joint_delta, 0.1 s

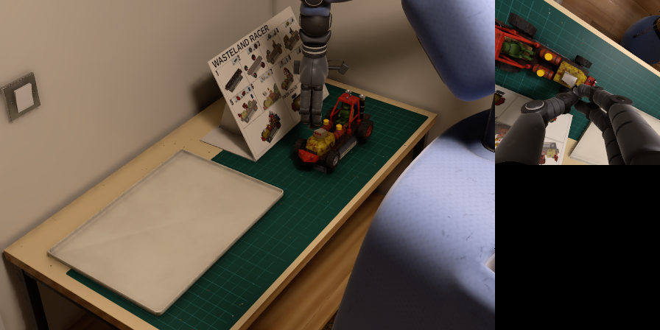R joints 111 46 -128 89 -69 17 -1, 814 -436 163, -5 3 -100, -66 75 5, 0, tips 0 -9 176, 15 8 178, -15 5 176. Torso joints 783. Base. Camera -299 648 1151, 63 -50 -59, -62 -78 -1

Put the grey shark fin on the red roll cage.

R523500458448497532345500t500505498i500492497m500498499 T499 B500500500
